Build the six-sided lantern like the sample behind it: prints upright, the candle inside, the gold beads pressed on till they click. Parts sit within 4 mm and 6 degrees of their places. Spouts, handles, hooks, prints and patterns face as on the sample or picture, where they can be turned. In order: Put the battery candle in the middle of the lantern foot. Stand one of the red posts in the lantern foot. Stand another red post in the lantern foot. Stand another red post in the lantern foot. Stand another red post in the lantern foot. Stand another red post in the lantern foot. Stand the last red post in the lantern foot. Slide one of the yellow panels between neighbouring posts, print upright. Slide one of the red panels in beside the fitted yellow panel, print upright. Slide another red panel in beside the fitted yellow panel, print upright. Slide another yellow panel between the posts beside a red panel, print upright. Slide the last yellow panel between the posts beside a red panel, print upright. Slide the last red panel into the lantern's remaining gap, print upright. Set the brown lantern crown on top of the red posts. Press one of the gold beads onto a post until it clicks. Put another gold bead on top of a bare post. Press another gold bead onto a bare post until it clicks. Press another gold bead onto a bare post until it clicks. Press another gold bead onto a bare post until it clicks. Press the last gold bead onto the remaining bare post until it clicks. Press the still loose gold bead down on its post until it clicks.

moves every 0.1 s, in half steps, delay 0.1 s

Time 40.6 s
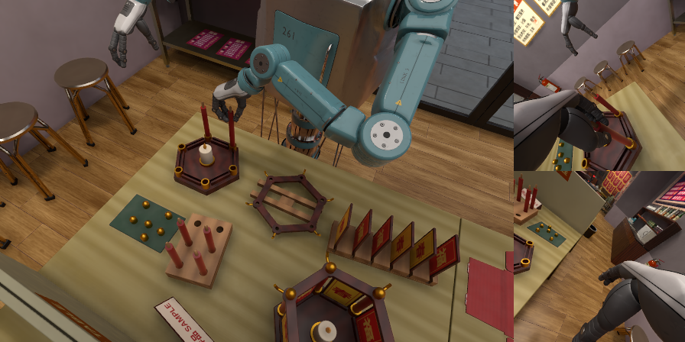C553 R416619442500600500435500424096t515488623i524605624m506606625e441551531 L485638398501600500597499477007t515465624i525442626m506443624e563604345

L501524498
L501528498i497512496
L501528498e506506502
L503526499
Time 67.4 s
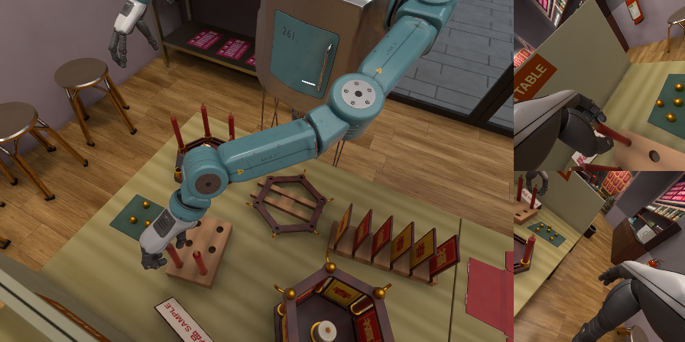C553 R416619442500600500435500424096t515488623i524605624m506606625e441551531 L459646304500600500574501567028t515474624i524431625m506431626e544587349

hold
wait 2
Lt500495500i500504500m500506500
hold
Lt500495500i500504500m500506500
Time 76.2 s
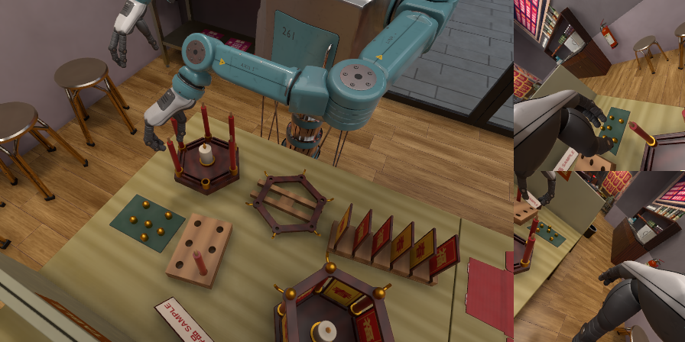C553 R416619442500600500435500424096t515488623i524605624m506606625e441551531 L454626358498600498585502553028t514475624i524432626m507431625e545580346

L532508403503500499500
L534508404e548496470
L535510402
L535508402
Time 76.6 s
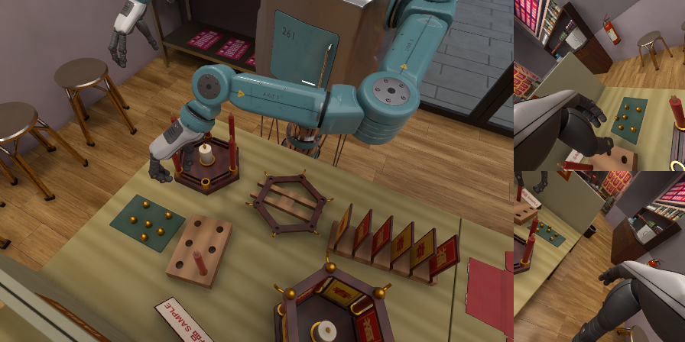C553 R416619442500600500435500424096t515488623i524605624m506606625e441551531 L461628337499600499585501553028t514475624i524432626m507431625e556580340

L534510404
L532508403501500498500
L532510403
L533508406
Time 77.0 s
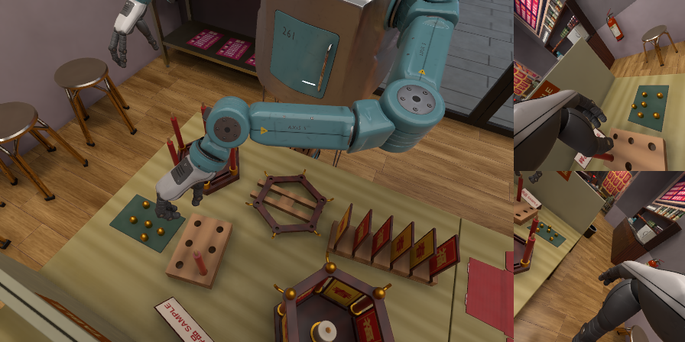C553 R416619442500600500435500424096t515488623i524605624m506606625e441551531 L469630317500600500585500553028t514475624i524432626m507431625e562581337

L531508413e515496494
L523506432500500500500
L514502456
L506502481
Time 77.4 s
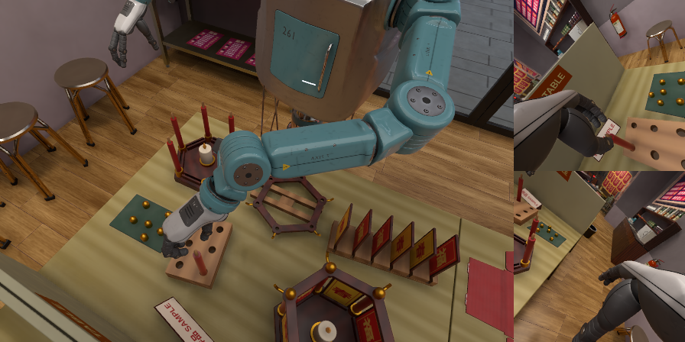C553 R416619442500600500435500424096t515488623i524605624m506606625e441551531 L474631302500600500585500553028t514475624i524432626m507431625e564580336

hold
L498500499
hold
L500500500
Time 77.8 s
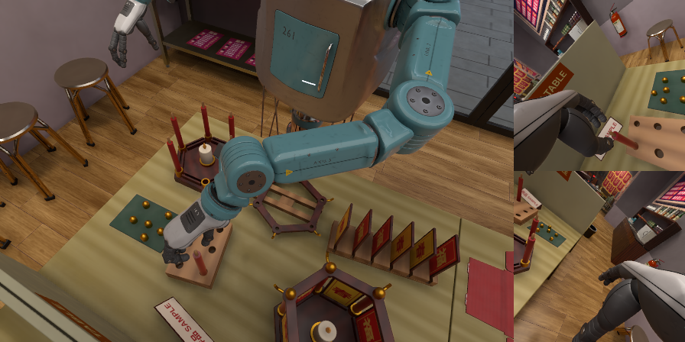C553 R416619442500600500435500424096t515488623i524605624m506606625e441551531 L474631301500600500585500553028t514475624i524432626m507431625e564580336

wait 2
L500516500
L498532499
L498548499
L500558500
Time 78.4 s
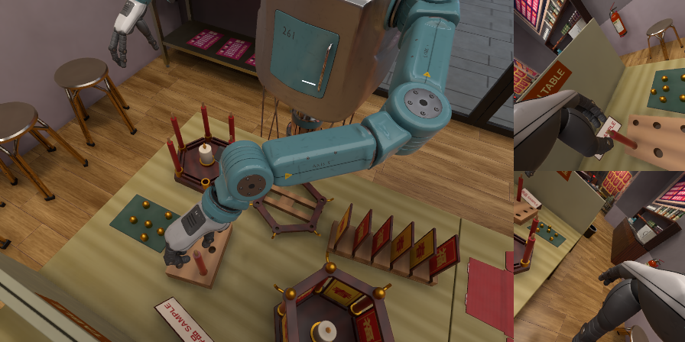C553 R416619442500600500435500424096t515488623i524605624m506606625e441551531 L474636301500600500585500553028t514475624i524432626m507431625e563583337

L502554501
L500538500
L500520500
hold
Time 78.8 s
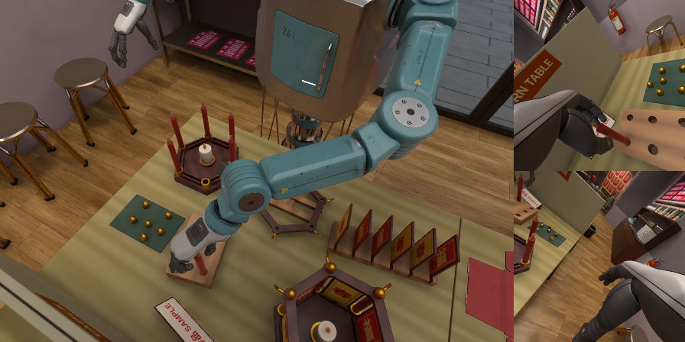C553 R416619442500600500435500424096t515488623i524605624m506606625e441551531 L474646301500600500585500553028t514475624i524432626m507431625e562588339

hold
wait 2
Lt501495500i500506500m500505500
hold
Lt500495500i500506500m500506500
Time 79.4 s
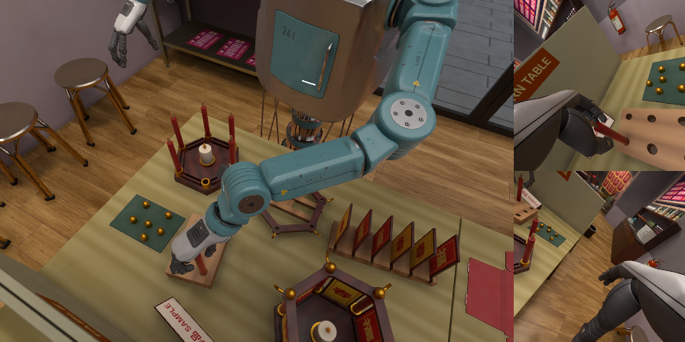C553 R416619442500600500435500424096t515488623i524605624m506606625e441551531 L474646301500600500585500553023t515472625i524435626m507434626e562588339

Lt500495500i500506500m500506500
Lt500495500i500506500m500506500
Lt500495500i500506500m500506500
Lt500500499i500502500m500506500
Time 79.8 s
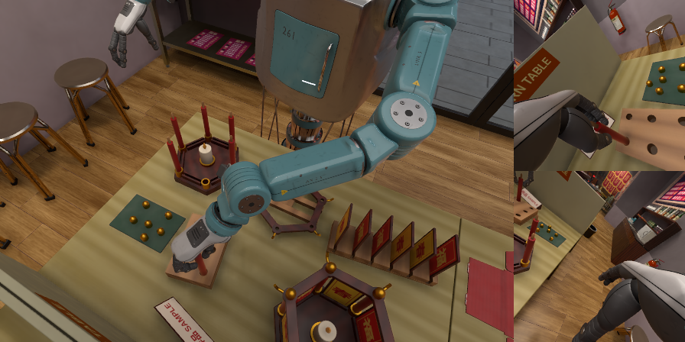C553 R416619442500600500435500424096t515488623i524605624m506606625e441551531 L474646301500600500585500553011t515467625i524441626m507441626e562588339

Lt500500499i499501499m500503499
Lt501495499i499504499m500501499
hold
L500492500
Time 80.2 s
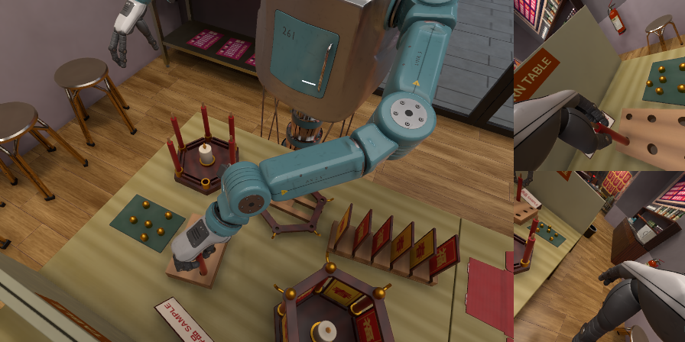C553 R416619442500600500435500424096t515488623i524605624m506606625e441551531 L474646301500600500585500553010t515468625i524443626m507443626e562588339

L500478500
L500456500
L499438502e506466487
L499426510e506462487
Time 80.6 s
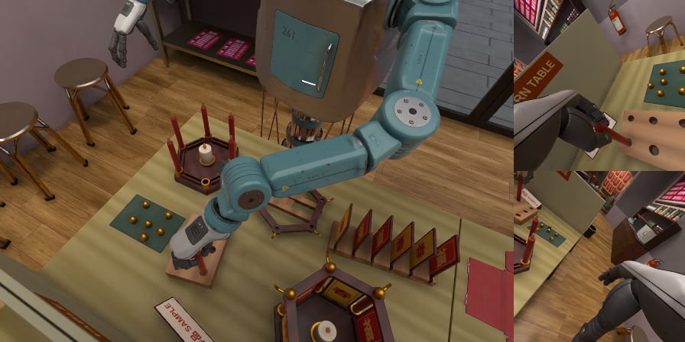C553 R416619442500600500435500424096t515488623i524605624m506606625e441551531 L474639301500600500585500553009t515467625i524442626m507443626e564583337

L499424523e510462489
L496432543
L494448563
L492468582
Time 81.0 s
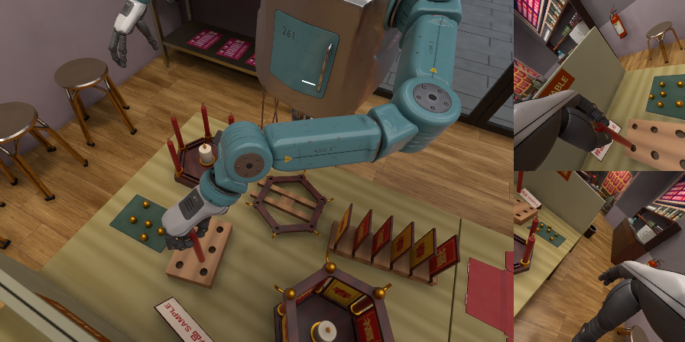C553 R416619442500600500435500424096t515488623i524605624m506606625e441551531 L474624308500600500585500553009t515467625i524442626m507443626e566577335

L492488594
L492500601
L491506602
L489506602e479500508
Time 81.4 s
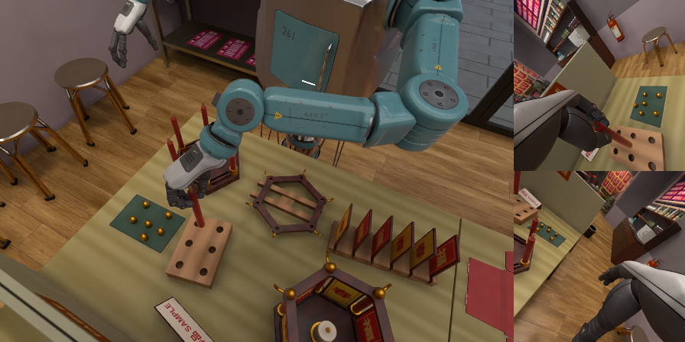C553 R416619442500600500435500424096t515488623i524605624m506606625e441551531 L472622328500600500585501553009t515467625i524442626m507443626e565577335

L489508602e473502510
L489508602e466504514
L491510602e463506517
L492520588
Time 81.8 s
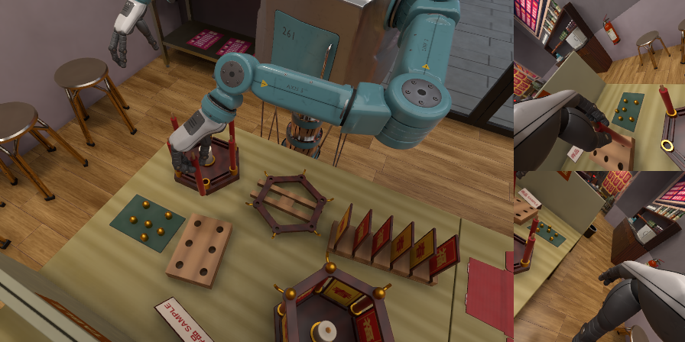C553 R416619442500600500435500424096t515488623i524605624m506606625e441551530 L469624350500600500585501553009t515467625i524442626m507443626e559578338

L495542566
L497552541
L499546516
L499530504
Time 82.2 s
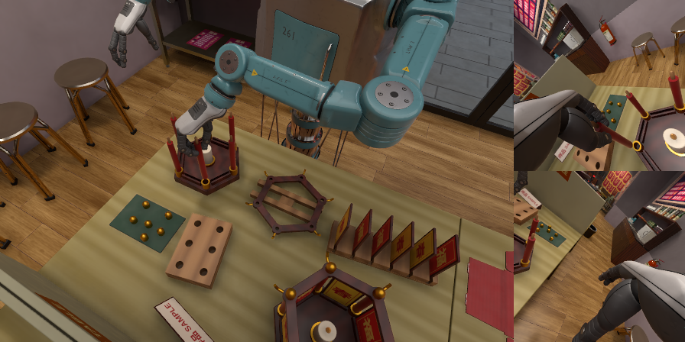C553 R416619442500600500435500424096t515488623i524605624m506606625e441551530 L468632363500600500585500553009t515467625i524442626m507443626e555584341

L500514500
hold
L501500498
hold
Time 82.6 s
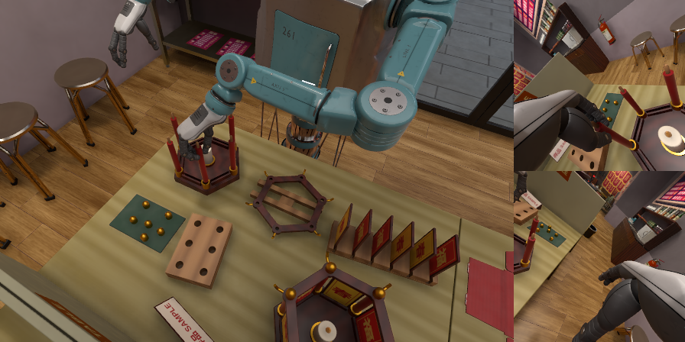C553 R416619442500600500435500424096t515488623i524605624m506606625e441551531 L468635363500600500585500553009t515467625i524442626m507443626e555585341

hold
hold
L501504498502500501500
L501510498503500503500
L501514498503500503500
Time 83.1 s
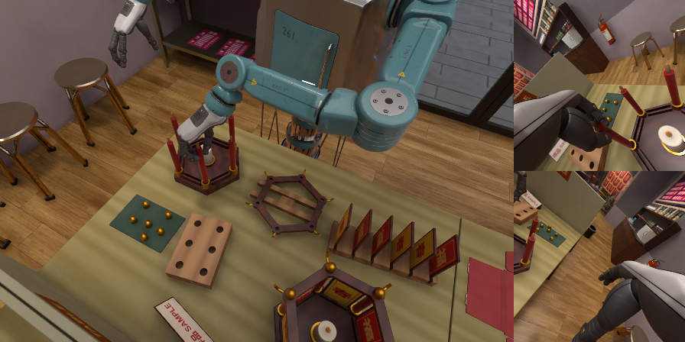C553 R416619442500600500435500424096t515488623i524605624m506606625e441551531 L468636362499600501585500553009t515467625i524442626m507443626e556585341

L500514500
L500510500
hold
hold
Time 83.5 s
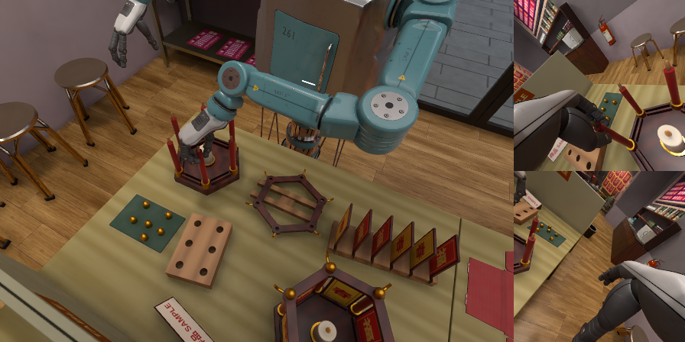C553 R416619442500600500435500424096t515488623i524605624m506606625e441551531 L468638362498600502585501553009t515467625i524442626m507443626e556587341

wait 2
L500504500t500491498i499505498m500503499
L500506500t501484495i498509497m499506497
L500512500t502478491i497512495m499509495
L500520500
L500524500t503479492i497513495m499510496
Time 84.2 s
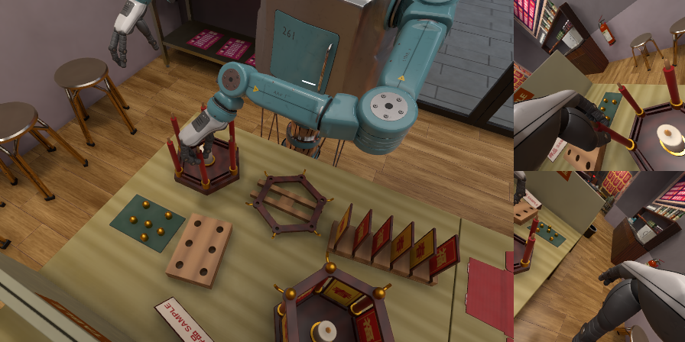C553 R416619442500600500435500424096t515488623i524605624m506606625e441551531 L468639362498600502585501553006t514465624i524443626m506443625e556588341

L502528501
L502528501
L501524498e499506502
L501518498
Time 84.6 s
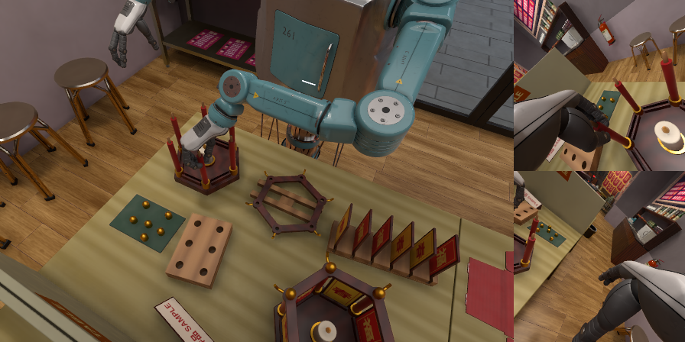C553 R416619442500600500435500424096t515488623i524605624m506606625e441551531 L468643362498600502585501553005t514465624i524443626m505445625e556589342

hold
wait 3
L503512499t502489497i498507498m500504498
L503508499t500501500i500501500m500501500
L503506499i500499500m500499500
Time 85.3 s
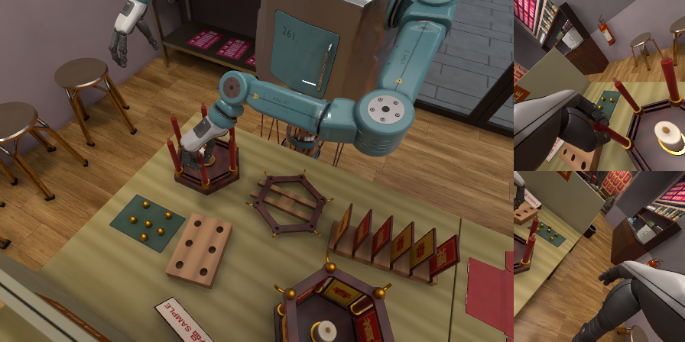C553 R416619442500600500435500424096t515488623i524605624m506606625e441551531 L468643362498600502585501553006t514465624i525443626m505445625e556589342

L501502498t500501500i500499500m500498500
L500498500t500501500i500498500m500497500
L500494500t500502500i499498499m500497500
L500480500t501509500i500491499m500489500
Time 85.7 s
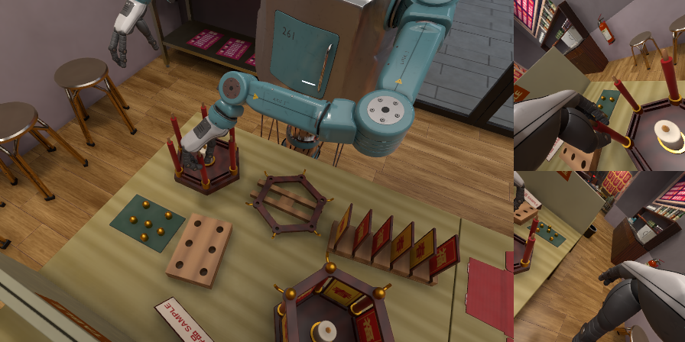C553 R416619442500600500435500424096t515488623i524605624m506606625e441551531 L469643362498600502585500553011t514468624i525440626m505442625e556589342

L500464500i499490499m501489500
L500448500t501505500i499493500
L503436499
L517438493500502500500e514462484
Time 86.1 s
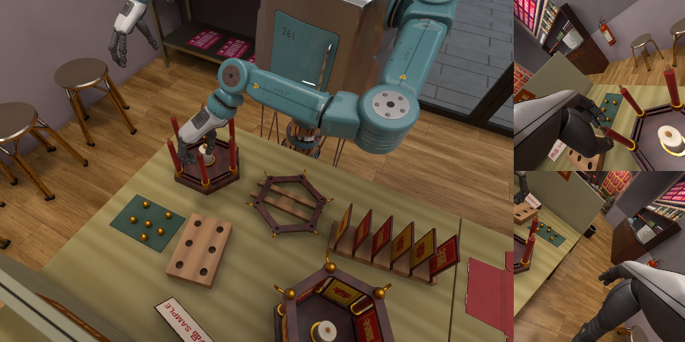C553 R416619442500600500435500424096t515488623i524605624m506606625e441551531 L469633362498600502585501553028t515475624i524431625m506432625e556584340

L534450486500508500500
L556476476500516500500i500501500
L571498469500524500500
L584510462500526500500
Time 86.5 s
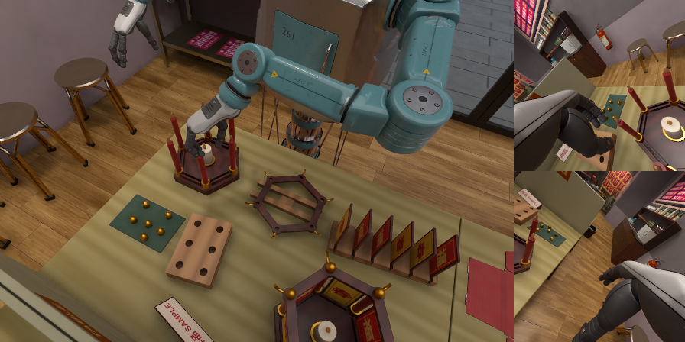C553 R416619442500600500435500424096t515488623i524605624m506606625e441551531 L480626357498600502590501543028t515475624i524432626m506432625e569580334

L593512461501528498500
L595514460499528497500e616488486
L595514460498528499500e615486496
L595514460500528500500e616486505
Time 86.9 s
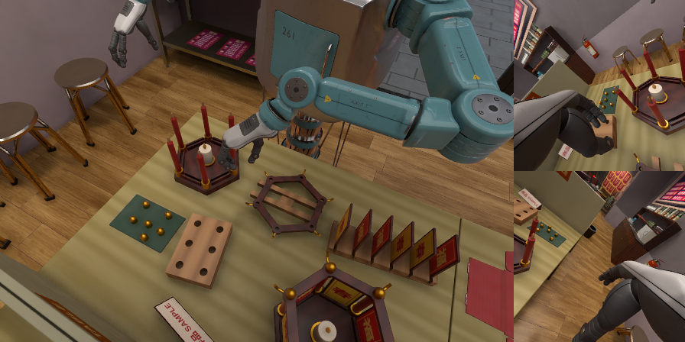C553 R416619442500600500435500424096t515488623i524605624m506606625e441551531 L500629349498600501597501524028t515475624i524432626m506432625e594579331

L595514460501528498500
L594512459501528498500
L595514460501528498500
L596514458499528497500
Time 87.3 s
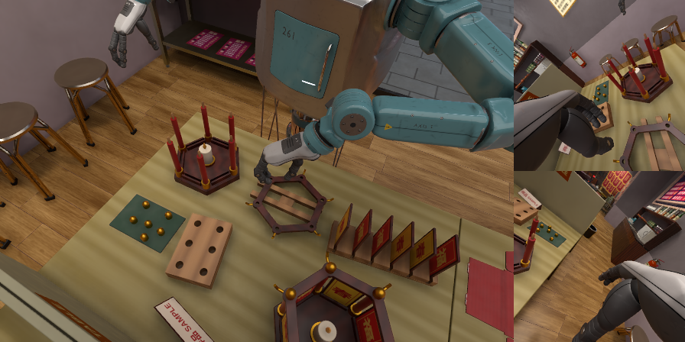C553 R416619442500600500435500424096t515488623i524605624m506606625e441551531 L520632341499600502600501503028t515475624i524432626m506431625e617576336

L596514458498528499500
L594514459498528499500
L594514459499528497500
L591512461499528497500
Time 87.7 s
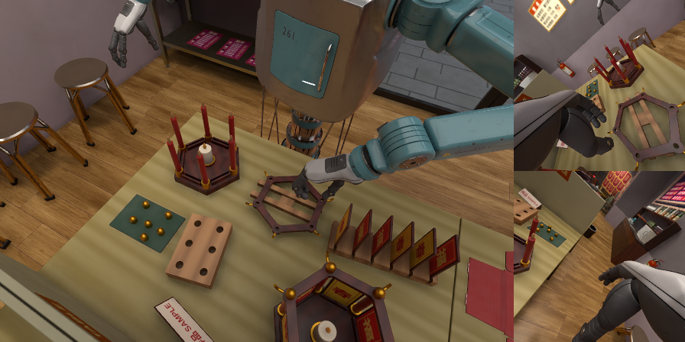C553 R416619442500600500435500424096t515488623i524605624m506606625e441551531 L541635332500600500599500483028t515475624i524432626m506431625e632573344

L585512465500526500500
L566508473500520500500
L544506483500514500500
L520504492499508497500
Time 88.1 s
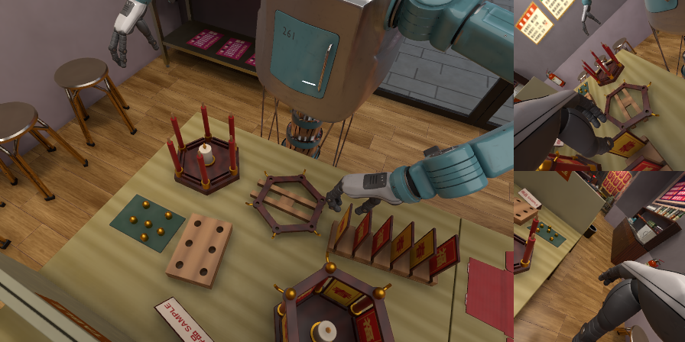C553 R416619442500600500435500424096t515488623i524605624m506606625e441551531 L556637326499600500595501469028t515475624i524432626m506431625e638572348

hold
L500500500
L500500500500500500500
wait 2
L500510500t500495500i500505500m501504500
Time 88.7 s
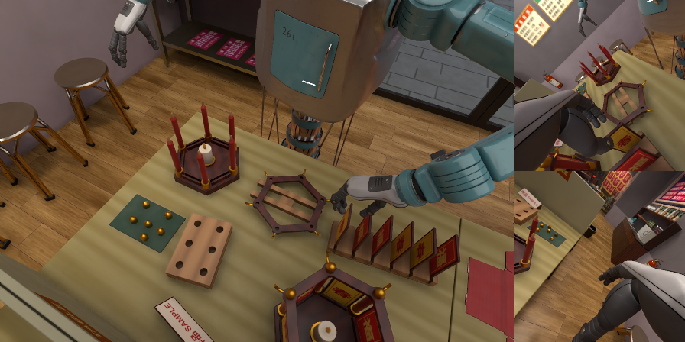C553 R416619442500600500435500424096t515488623i524605624m506606625e441551530 L556637326500600500595500468028t515475624i524432626m506431625e638572348

L500520500
L500534500m500504500
L500542500t500496499i500503499
L500538500t500499500i501500500
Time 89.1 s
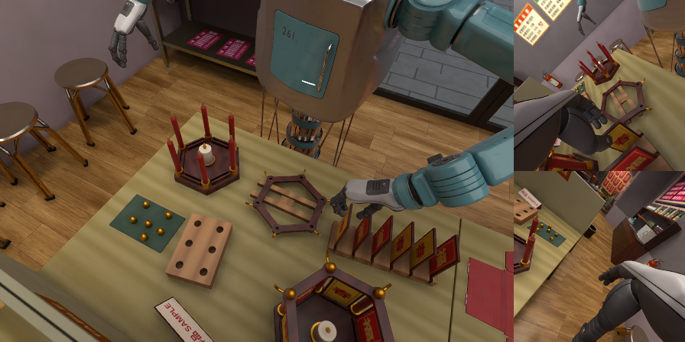C553 R416619442500600500435500424096t515488623i524605624m506606625e441551530 L556642326500600500595500468019t515470624i524437625m506436625e637573347

L500526500t500496499i500502499m500502499
L500512500t501490497i499505498m500505498
Lt500501500i500499500m500500501
Lt500504501
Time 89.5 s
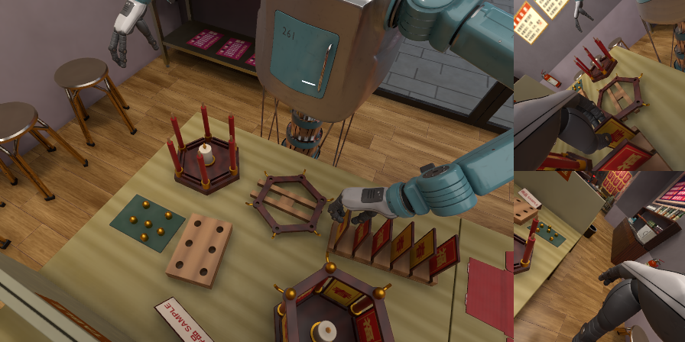C553 R416619442500600500435500424096t515488623i524605624m506606625e441551530 L556647326500600500595500468009t516464622i523441624m506439624e637574347

L500500500
Lt500503501m500499500
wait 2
Lt500495500i500504500m500505500
hold
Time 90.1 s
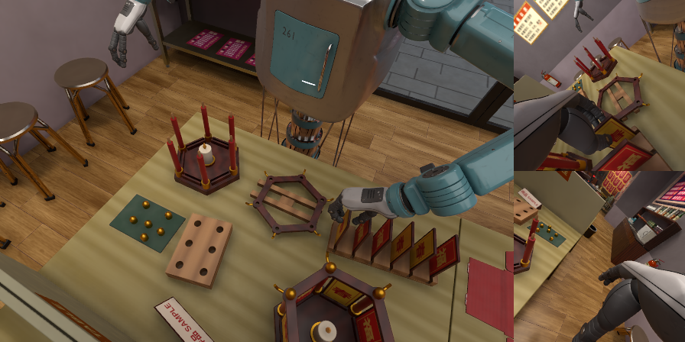C553 R416619442500600500435500424096t515488623i524605624m506606625e441551530 L556647326500600500595500468018t515470624i524437625m506437625e637574347

Lt500495500i500504500m500505500
Lt500496500i500504500m500505500
Lt500496500i500504500m500505500
Lt500496500i500504500m500505500
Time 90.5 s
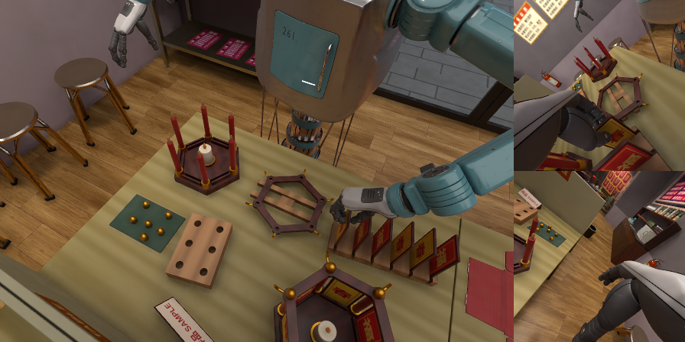C553 R416619442500600500435500424096t515488623i524605624m506606625e441551530 L556647326500600500595500468006t515464624i524442625m506443625e637574347

Lt500496500i500505500m500505500
Lt500501500i500505500m500500499
Lt500497499i499501500m500502499
Lt500496498
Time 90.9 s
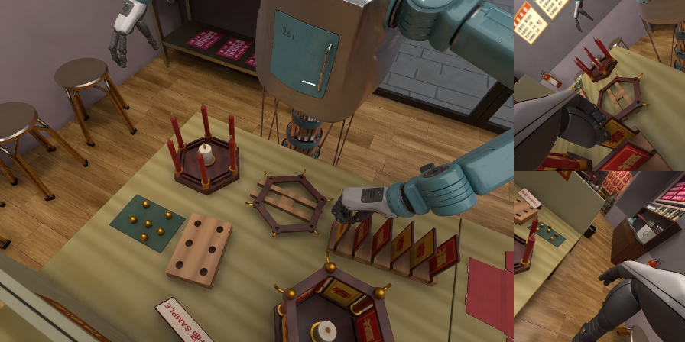C553 R416619442500600500435500424096t515488623i524605624m506606625e441551530 L556647326500600500595500468003t515464625i525446626m506446626e637574347

L500492500i499499499m500502499
L500476500t500496499
L497454501
L493436502
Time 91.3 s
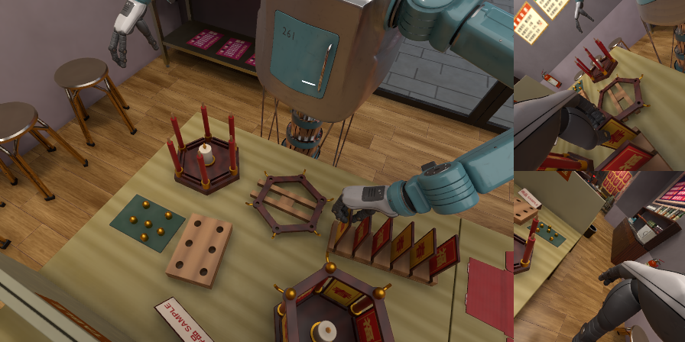C553 R416619442500600500435500424096t515488623i524605624m506606625e441551530 L556643326500600500595500468002t515463624i523445625m507446625e638573348

L479428506
L461430510500498500500
L438440515500494500500
L417452521500492500500e454494466
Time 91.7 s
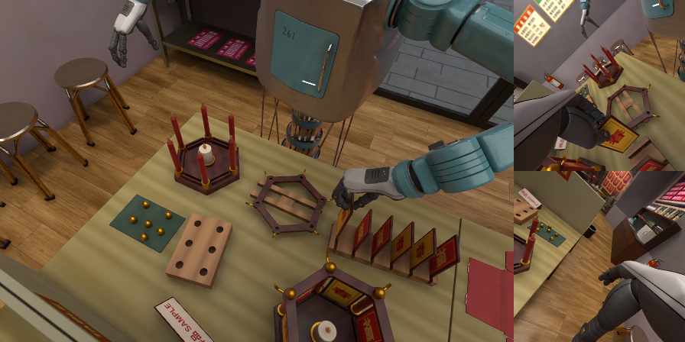C553 R416619442500600500435500424096t515488623i524605624m506606625e441551530 L550629327500600500595500469002t515462624i524444625m507446625e635572346

L405462526500490500500e439498461
L399466526500490500500e429500460
L398470527501490503500e422500462
L398468527499490502500e421494465
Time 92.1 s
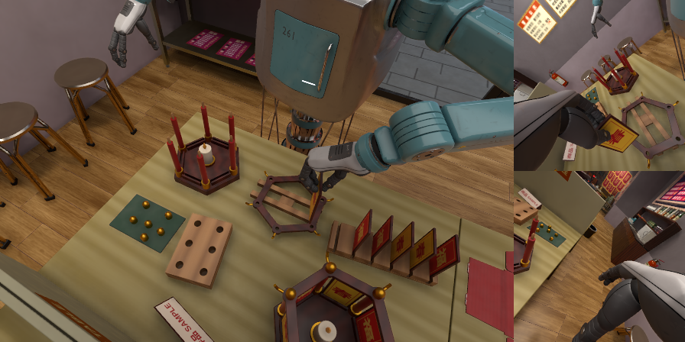C553 R416619442500600500435500424096t515488623i524605624m506606625e441551530 L530620333501600500597499476002t515462624i524444625m507446625e620571337

L401468532500490500500
L402468535500490500500
L403468538499490502500
L406466543499490502500
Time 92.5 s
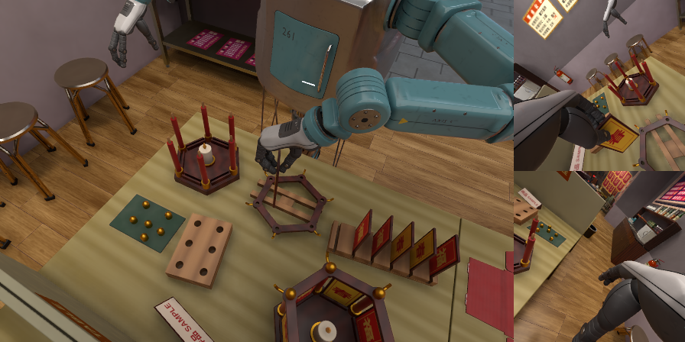C553 R416619442500600500435500424096t515488623i524605624m506606625e441551530 L508614339501600500598499483002t515462624i524444625m507446625e600569331

L407466547501490503500e409478495
L410468550502490501500e405474502
L412468555500490500500e405474508
L413468560499490502500e406476515
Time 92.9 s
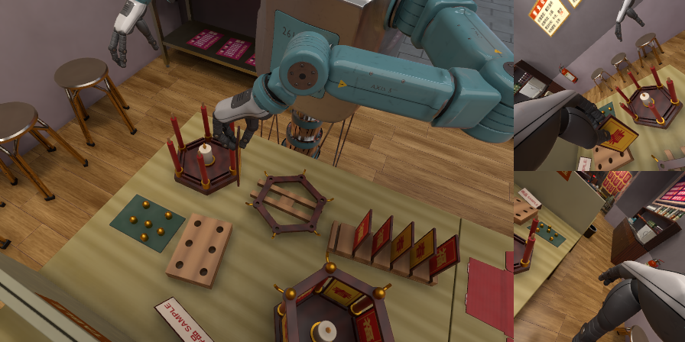C553 R416619442500600500435500424096t515488623i524605624m506606625e441551530 L488606350501600501599499490002t515462624i524444625m507446625e580564331

L416466563499490502500e408474522
L419468566500490500500e408472531
L421468567499490502500
L422468569499492502500
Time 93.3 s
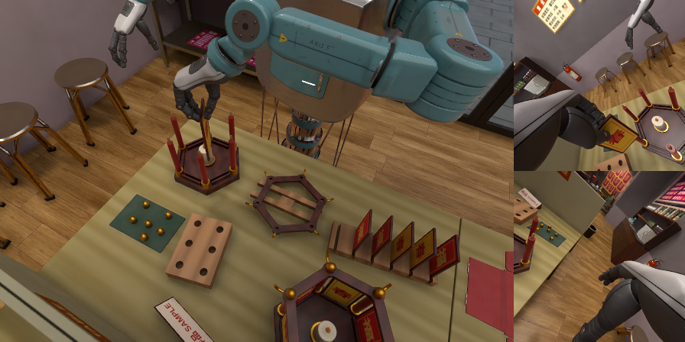C553 R416619442500600500435500424096t515488623i524605624m506606625e441551531 L470599363501600500600499498002t515462624i524444625m507446625e560558337

L424470570499490502500
L422474569500488500500
L431494563500490500500e428482558
L445528551499494502500
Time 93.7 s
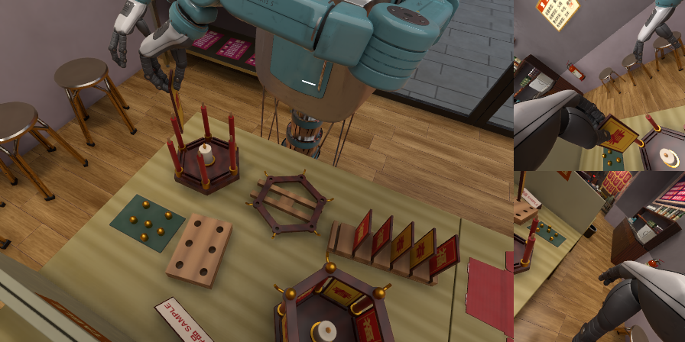C553 R416619442500600500435500424096t515488623i524605624m506606625e441551531 L454594378501600501600499505002t515462624i524444625m507446625e542554349

L464548532
L483550513
L495534503
L500516500
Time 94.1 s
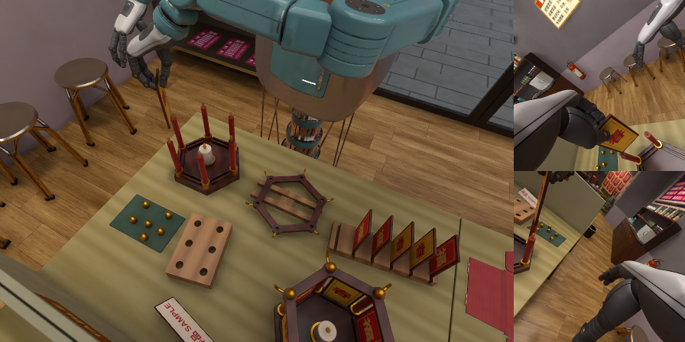C553 R416619442500600500435500424096t515488623i524605624m506606625e441551531 L447603384500600500600500507002t515462624i524444625m507446625e537558353

hold
L501500498
hold
hold
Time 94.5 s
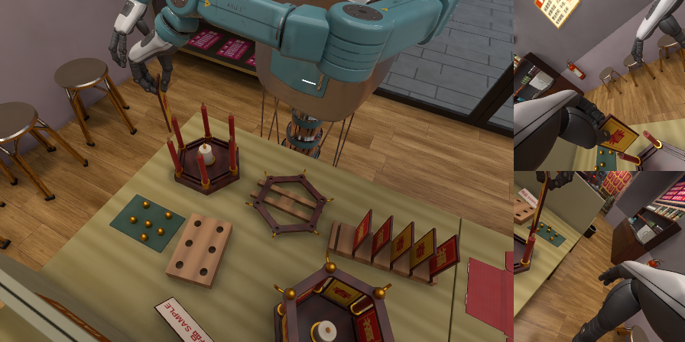C553 R416619442500600500435500424096t515488623i524605624m506606625e441551531 L447604384500600500600500507002t515462624i524444625m507446625e537559353

hold
L501510503496510499500
L501522504494518498500
L499544504496514499500
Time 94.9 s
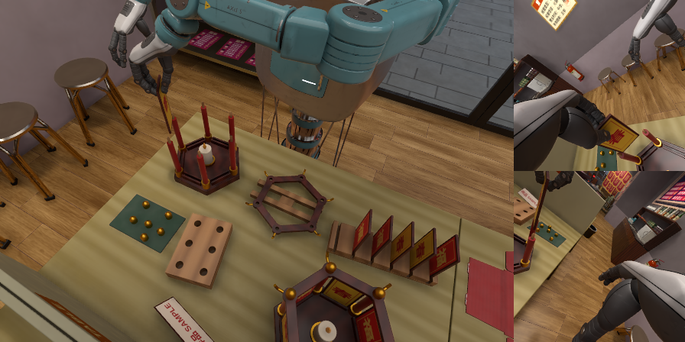C553 R416619442500600500435500424096t515488623i524605624m506606625e441551531 L447606384500600498600500500002t515462624i524444625m507446625e537560353

L499562502
L500574500
L500578500e498536499
L500580500e497536501
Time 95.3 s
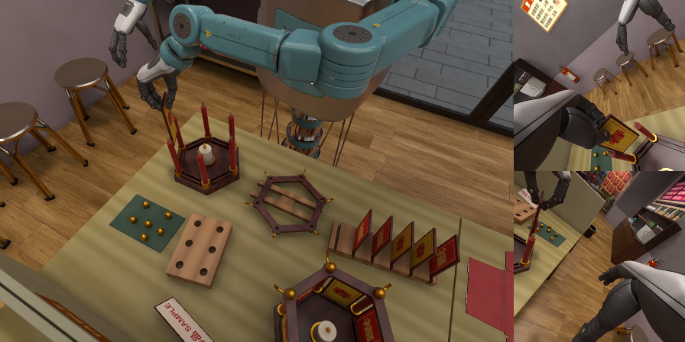C553 R416619442500600500435500424096t515488623i524605624m506606625e441551531 L447621384500600497600499498002t515462624i524444625m507446625e537568353

L500576500e497538503
L500566500
L500556500
L500536500
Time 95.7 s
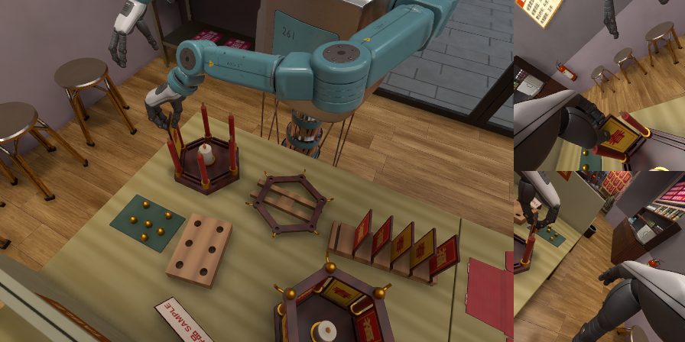C553 R416619442500600500435500424096t515488623i524605624m506606625e441551530 L447636384501600497600499498002t515462624i524444625m507446625e536575353

L500518500
hold
L500502500
hold
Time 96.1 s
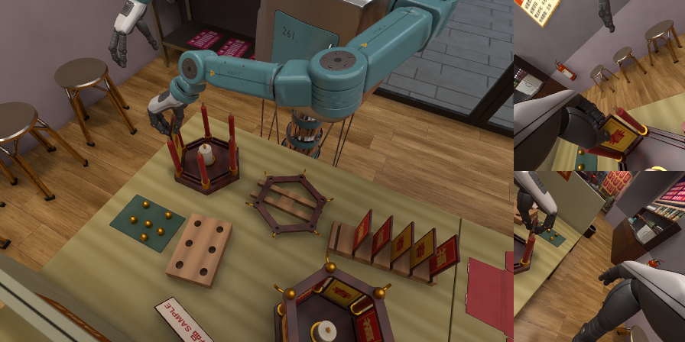C553 R416619442500600500435500424096t515488623i524605624m506606625e441551530 L447638384500600497600500498002t515462624i524444625m507446625e536577354

hold
hold
L498502499
L498506499
L498510499
